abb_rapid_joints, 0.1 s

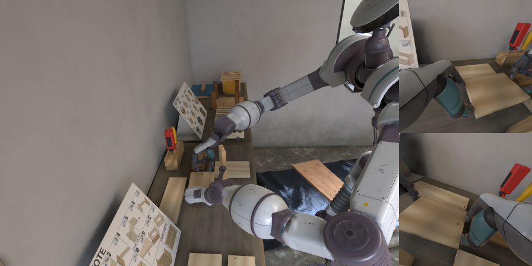R joints 56 38 -61 103 32 -62 66, 713 -66 891, 0 28 -96, 100 -2 -1, 21, tips 17 30 152, 22 90 155, 9 54 91. L joints 65 53 -77 100 47 -31 72, 712 141 886, 1 -56 -83, -100 -2 0, 39, tips 22 -17 153, 21 -99 154, 8 -54 93. Torso joints 545. Base. Camera 535 980 1704, 15 -86 -49, -99 -12 -9
T_ROB_R: MoveAbsJ [56.0,38.2,-60.5,102.5,31.6,-62.2,65.6], vmax, fine, tool0;
T_ROB_R: g_MoveTo 21.3;
T_ROB_R: Set_thumb [16.6,30.5,152.3];
T_ROB_R: Set_index [21.8,90.2,154.6];
T_ROB_R: Set_middle [8.7,54.0,90.8];
T_ROB_L: MoveAbsJ [64.5,52.8,-76.5,100.0,47.0,-30.9,71.8], vmax, fine, tool0;
T_ROB_L: g_MoveTo 38.9;
T_ROB_L: Set_thumb [21.9,-17.2,153.2];
T_ROB_L: Set_index [20.9,-98.6,154.2];
T_ROB_L: Set_middle [8.4,-54.4,93.0];
Set_torso [545.4];
Set_base [0.0,0.0,0.0];

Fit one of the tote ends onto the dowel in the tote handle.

T_ROB_R: MoveAbsJ [55.9,37.8,-60.7,102.6,32.4,-60.6,64.8], vmax, fine, tool0;
T_ROB_R: g_MoveTo 24.9;
T_ROB_R: Set_thumb [21.6,26.6,153.3];
T_ROB_R: Set_index [22.4,89.4,154.7];
T_ROB_R: Set_middle [8.7,54.0,91.0];
T_ROB_L: MoveAbsJ [64.9,52.1,-77.1,99.9,48.9,-29.7,70.5], vmax, fine, tool0;
T_ROB_L: g_MoveTo 35.8;
T_ROB_L: Set_thumb [30.8,-18.4,153.2];
T_ROB_L: Set_index [25.8,-94.5,154.5];
T_ROB_L: Set_middle [8.4,-54.5,92.7];
Set_base [-0.1,-0.2,0.0];
